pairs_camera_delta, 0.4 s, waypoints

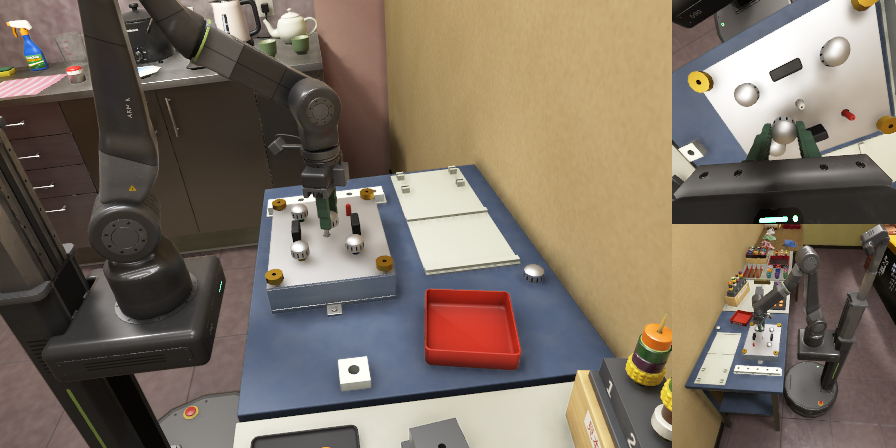R -14 -13 912, 10 84 54, 27 -54 80, 34. Base. Camera 608, -10 -83 -54

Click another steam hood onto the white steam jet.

position x=-12 y=-10 z=+35 rotation rx=+0.4 ry=-0.1 rz=+0.1 grip=-34 | base forward=+0 left=+0 turn_left=+0.0
